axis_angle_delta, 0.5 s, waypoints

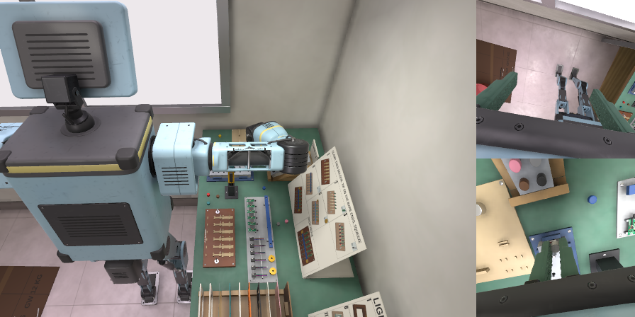R 263 -505 80, 0 0 -100, -100 1 0, 13. L 418 261 475, 0 0 -100, 0 -100 0, 110. Base. Camera -574 -401 1146, 63 -2 -77, -3 -100 0

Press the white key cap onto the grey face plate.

right position: 0.0 8.5 -0.7; rotation: 0.79 -0.51 0.35 0.1; gripper: 0.0
left position: 0.0 0.0 0.0
base: 0.0 0.0 0.0
